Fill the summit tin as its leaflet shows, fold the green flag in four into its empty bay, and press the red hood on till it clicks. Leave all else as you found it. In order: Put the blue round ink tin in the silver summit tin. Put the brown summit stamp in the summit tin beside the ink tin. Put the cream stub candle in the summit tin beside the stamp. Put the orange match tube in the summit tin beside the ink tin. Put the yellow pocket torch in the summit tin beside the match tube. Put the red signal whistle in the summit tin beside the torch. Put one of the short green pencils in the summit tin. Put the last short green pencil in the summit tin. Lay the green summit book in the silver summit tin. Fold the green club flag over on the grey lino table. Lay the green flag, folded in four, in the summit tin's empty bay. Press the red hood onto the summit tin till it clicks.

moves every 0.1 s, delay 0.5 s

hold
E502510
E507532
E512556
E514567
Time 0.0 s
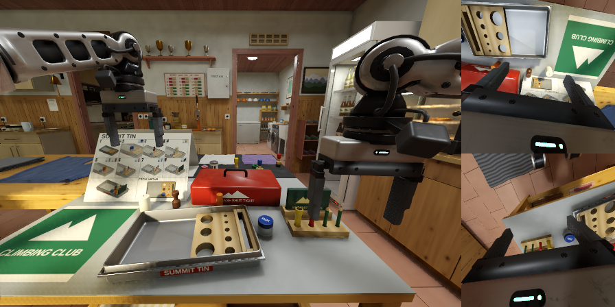C514 R549542305500600500400500509110e605499261 L440520349500600500400500509110e420493285 E505515

E512555
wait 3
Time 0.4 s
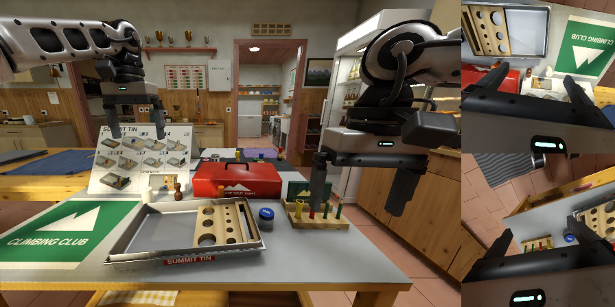C518 R550540305500600500401500510110e605497259 L442519350500600500401500510110e421492287 E506518

hold
hold
hold
hold
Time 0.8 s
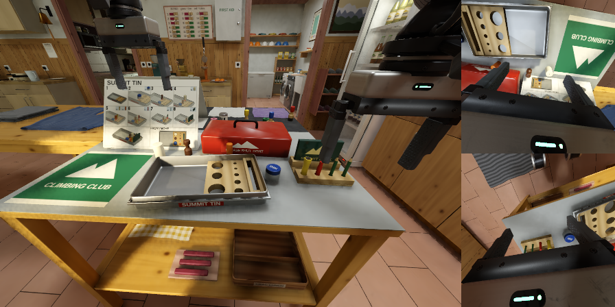C531 R554535303500600500401500515110e607492255 L447514353500600500401500515110e424487291 E509531

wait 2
R500501500e501497500 L500501500e496496499
Re502494501 Le493493499
Re503492501 Le492491499
Re503492501 Le492491499
Re503491502 Le492489499
Re503489502 Le491488499
Re503488502 Le491487500
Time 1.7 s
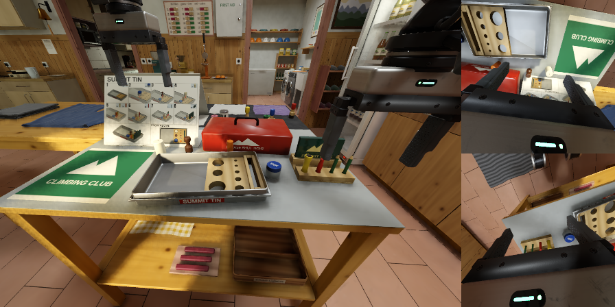C531 R554536303500600500401500515110e607492255 L448515353500600500401500515110e423487291 E509531

Re504487502 Le491486500
Re504487503 Le491485500
Re503486503 Le491485500
Re503486503 Le492486501
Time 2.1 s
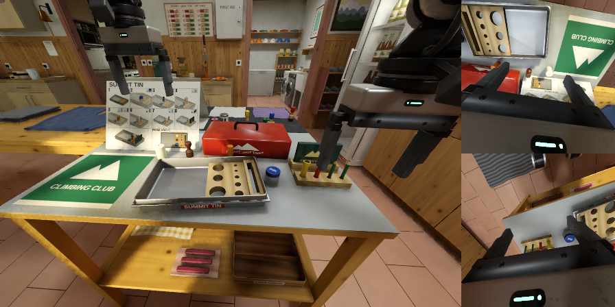C531 R554541303500600500401500515110e608494255 L448520353500600500401500515110e420488291 E509531

Re503486503 Le492486501
Re503486503 Le493485501
Re502486504 Le494485501
Re502486504 Le494486501
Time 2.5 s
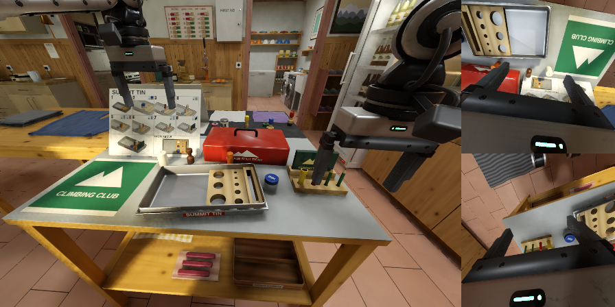C531 R554550303500600500401500515110e609497256 L448528353500600500401500515110e416490291 E509531

Re502486504 Le495486502
Re501486504 Le495485502
R500500500e501486504 Le495485502
Re501486504 Le496486502
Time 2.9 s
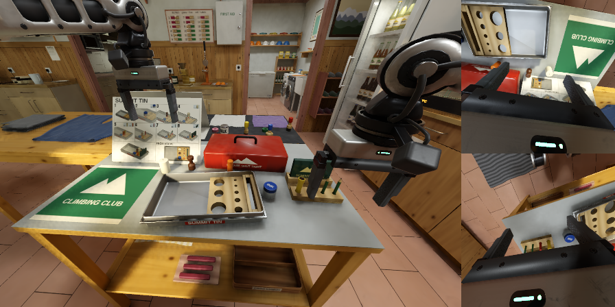C531 R554559303500600500401500515110e610500258 L448537353500600500401500515110e413493291 E509531

Re501488504 L500500500e497488502
R500499500e501491503 Le498490501
Re500493502 L500499500e498493501
Le499495501
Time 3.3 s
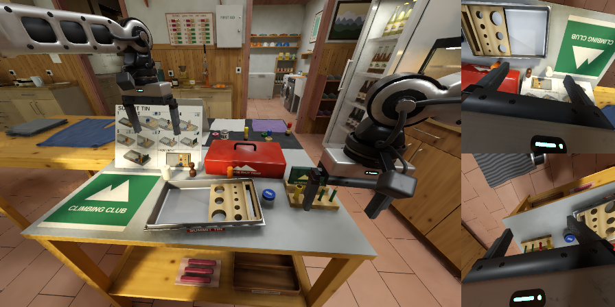C531 R554568303500600500401500515110e611503260 L448546353500600500401500515110e410496292 E509531

hold
hold
hold
hold
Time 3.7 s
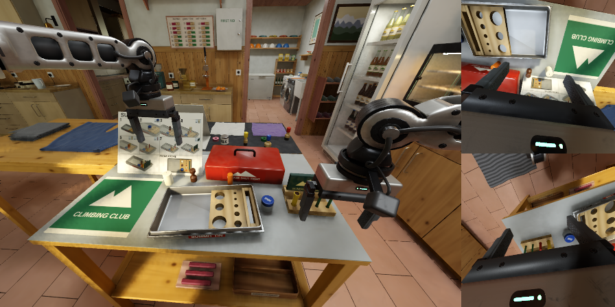C531 R554575303500600500401500515110e611505261 L448554353500600500401500515110e409498292 E509531

hold
B500500504
B500500510
B500500518
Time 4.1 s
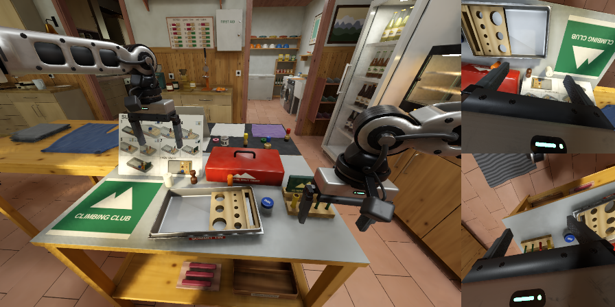C531 R554577303500600500401500515110e611506262 L448556353500600500401500515110e409499292 E509531

B500500525
L499500500 B500500533
R499500500 B500500540
B500500546
L499500499 B500500552
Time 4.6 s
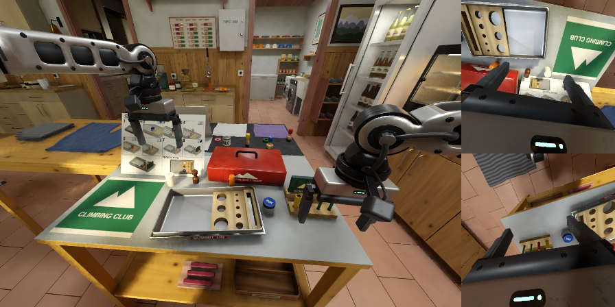C531 R554577303500600500401500515110e612506261 L448556353500600500401500515110e409499293 E509531

B500500558
B500500563
B500500568
B500500572
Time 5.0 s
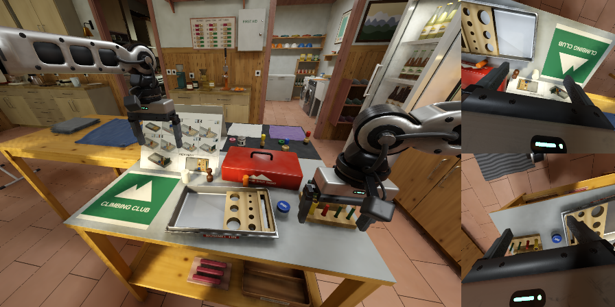C531 R554577303500600500401500515110e612506260 L447556353500600500401500515110e410499294 E509531

L499500500 B500500576
R499499501 B500500579
B500500582
R500500500 B500500584
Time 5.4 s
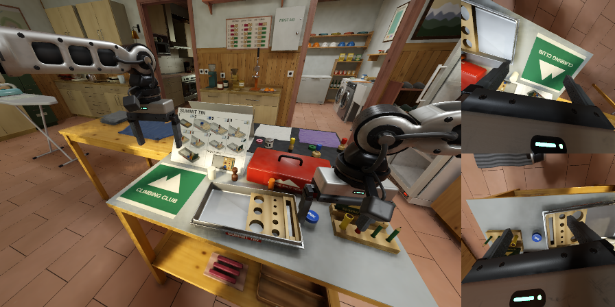C531 R554577303500600500401500515110e612506259 L447556353500600500401500515110e410499294 E509531

B500500585
B500500585
B500500585
B500500584
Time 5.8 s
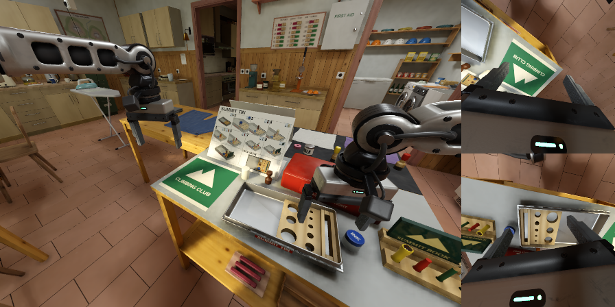C531 R554577303500600500401500515110e612506259 L447556353500600500401500515110e410499295 E509531

B500500582
B500500580
B500500578
B500500574
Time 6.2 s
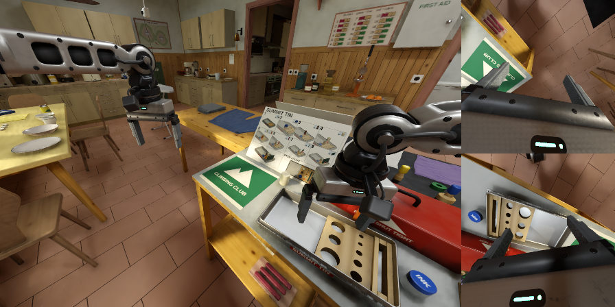C531 R554577303500600500401500515110e612506258 L447556353500600500401500515110e411499295 E509531

B500500570
B500500565
B500500560
L501499500 B500500555
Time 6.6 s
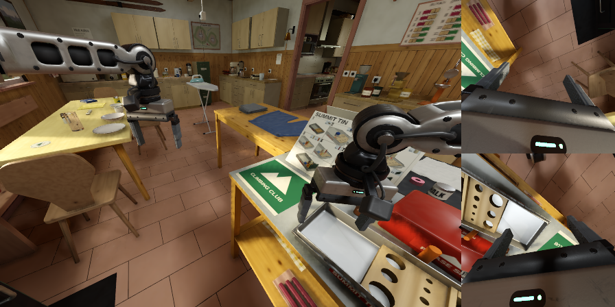C531 R554577303500600500401500515110e612506259 L447556353500600500401500515110e410499295 E509531

B500500549
B500500542
B500500535
B500500529
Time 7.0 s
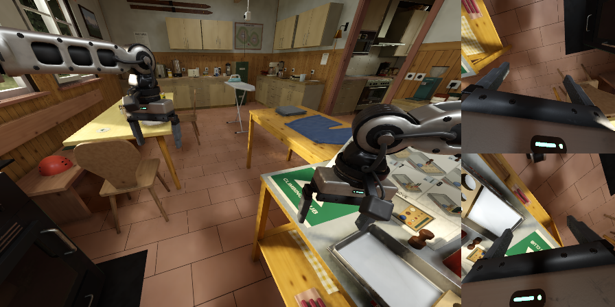C531 R554577303500600500401500515110e612506260 L447556353500600500401500515110e410499294 E509531

R501500499 L501500500 B500500522
B500500514
L502500501
B505500501
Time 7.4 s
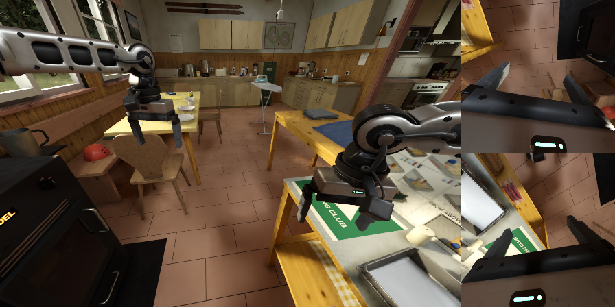C531 R554577303500600500401500515110e612506261 L447555353500600500401500515110e409499293 E509531

L500500500 B516500499
B529500500
B541500500
B551500499
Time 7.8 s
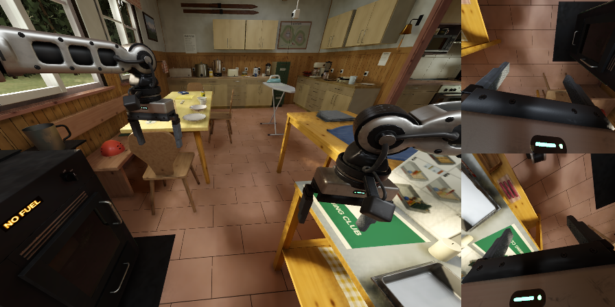C531 R554577303500600500401500515110e611506262 L447555353500600500401500515110e409499292 E509531

B559500499
B564500499
B565500499
B562500499
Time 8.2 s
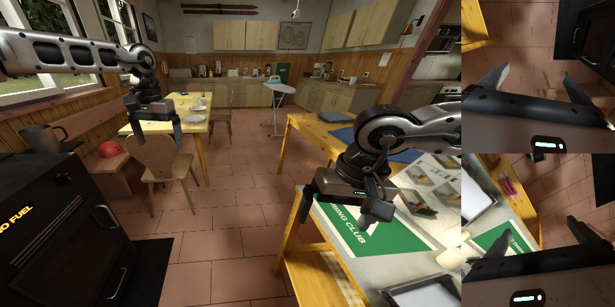C531 R554577303500600500401500515110e611506260 L448555353500600500401500515110e408499291 E509531

B557500499
L500500499 B550500500
B541500500
B530500500
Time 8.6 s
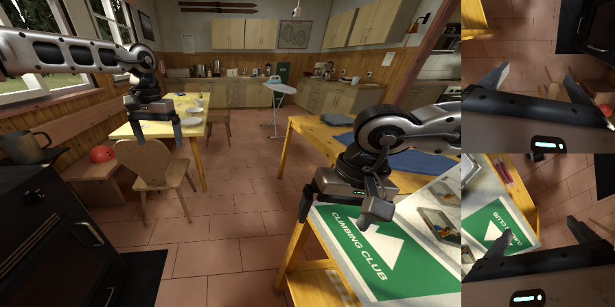C531 R554577303500600500401500515110e611506258 L447555353500600500401500515110e408499289 E509531

B517500499
B505500498
B499500492
B498500482
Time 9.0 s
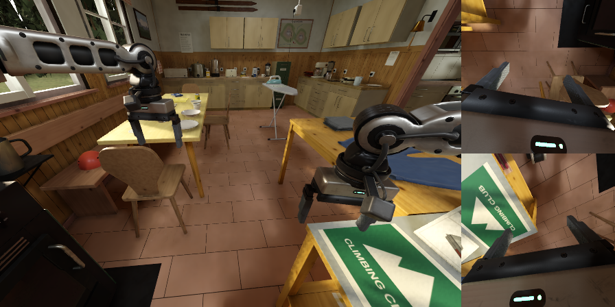C531 R554577303500600500401500515110e611506259 L447556353500600500401500515110e408499290 E509531

B500500471
L502500501 B501500461
R501500500 B501500452
B500500444
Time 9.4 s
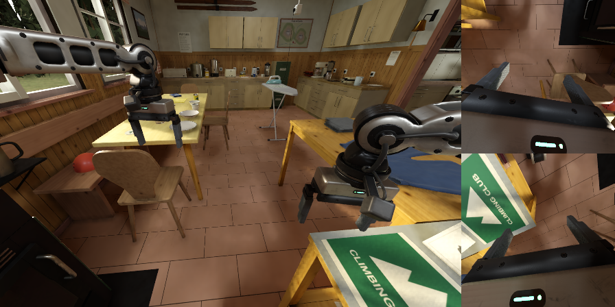C531 R554577303500600500401500515110e611506262 L447556353500600500401500515110e409499292 E509531

R501500499 B500500437
L501500500 B500500430
B500500425
R501500500 B500500422
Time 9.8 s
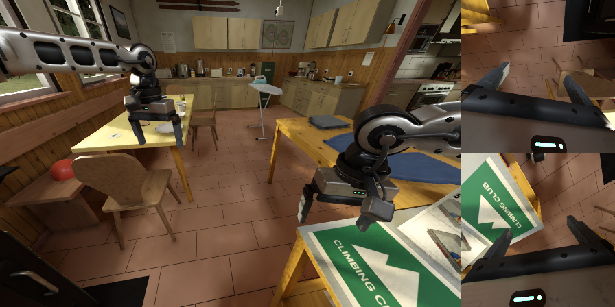C531 R554577303500600500401500515110e611506264 L448556353500600500401500515110e408499291 E509531

L500500500 B500500420
B500500419
B500500419
B500500421
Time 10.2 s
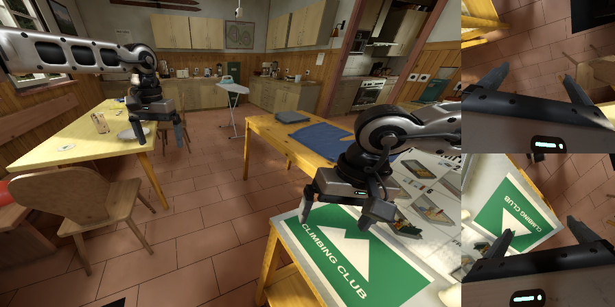C531 R554577303500600500401500515110e610506265 L448556353500600500401500515110e407499290 E509531

B500500424
B500500428
B500500434
B500500441
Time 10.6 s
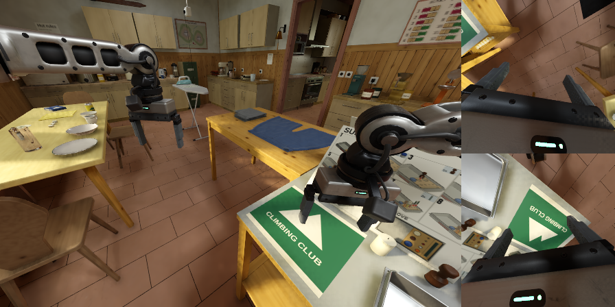C531 R555577303500600500401500515110e610506265 L448556353500600500401500515110e407499290 E509531

R499500500 L499500500 B500500449
B500500457
B500500467
L499500500 B500500477
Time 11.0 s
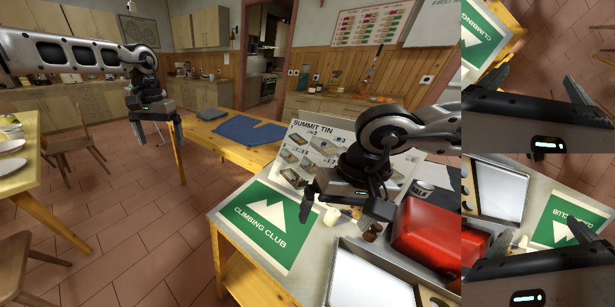C531 R555577303500600500401500515110e611506264 L448556353500600500401500515110e407499290 E509531

B500500487
R499500501 L498500499
hold
hold
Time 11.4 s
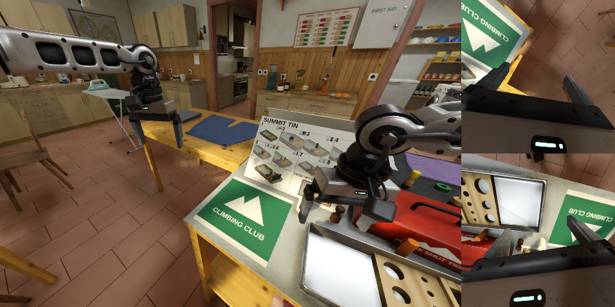C531 R554577303500600500401500515110e611506263 L448556353500600500401500515110e408499292 E509531

hold
hold
E493503
E470511
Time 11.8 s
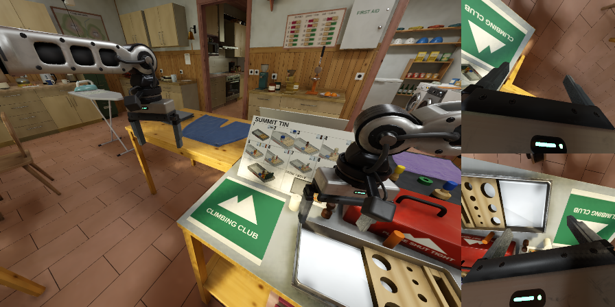C531 R554577303500600500401500515110e611506262 L447556353500600500401500515110e409499293 E509531

E438522
E408532
E394537
E401535
E428525
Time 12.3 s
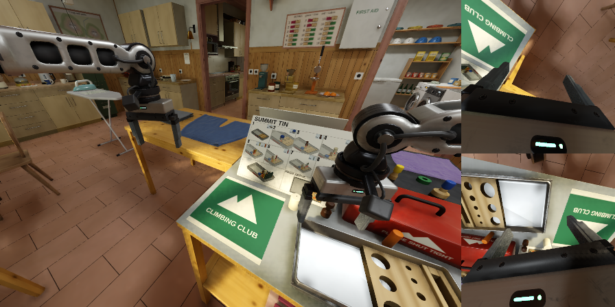C532 R553577304500600500401500514110e611506263 L446555352500600500401500513110e408499291 E508532

hold
hold
hold
hold
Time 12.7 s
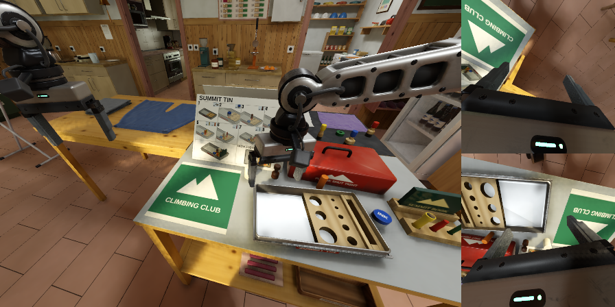C539 R522574319500600500403500477110e591503302 L405553325500600500403500477110e391496255 E487539

hold
hold
R501500500500501500460 L500501498
R508502502500504500460 L501505490e493505490
